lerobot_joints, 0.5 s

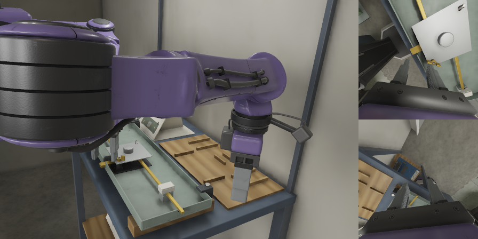R joints 154 82 21 109 65 99 37, 438 -435 171, 0 0 -100, -71 -71 0, 49. L joints 92 6 74 117 -69 -89 11, 275 -65 93, 0 -1 -100, 81 -59 0, 45. Torso joints 822. Base. Camera 93 -778 483, 47 81 -36, 87 -49 5
{"right_j1.pos": 153.8, "right_j2.pos": 81.6, "right_j3.pos": 20.9, "right_j4.pos": 109.0, "right_j5.pos": 65.2, "right_j6.pos": 98.7, "right_j7.pos": 36.8, "right_grip.pos": 52, "left_j1.pos": 91.9, "left_j2.pos": 6.3, "left_j3.pos": 74.3, "left_j4.pos": 116.7, "left_j5.pos": -69.2, "left_j6.pos": -89.2, "left_j7.pos": 10.9, "left_grip.pos": 48, "t1.pos": 821.6, "forward.pos": 0.0, "left.pos": 0.0, "turn_left.pos": 0.0}

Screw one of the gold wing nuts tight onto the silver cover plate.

{"right_j1.pos": 153.9, "right_j2.pos": 82.1, "right_j3.pos": 20.7, "right_j4.pos": 108.6, "right_j5.pos": 65.0, "right_j6.pos": 98.7, "right_j7.pos": 36.3, "right_grip.pos": 52, "left_j1.pos": 91.5, "left_j2.pos": 11.5, "left_j3.pos": 74.4, "left_j4.pos": 115.6, "left_j5.pos": -68.7, "left_j6.pos": -89.9, "left_j7.pos": 5.0, "left_grip.pos": 47, "t1.pos": 822.0, "forward.pos": -0.1, "left.pos": 0.0, "turn_left.pos": 0.1}
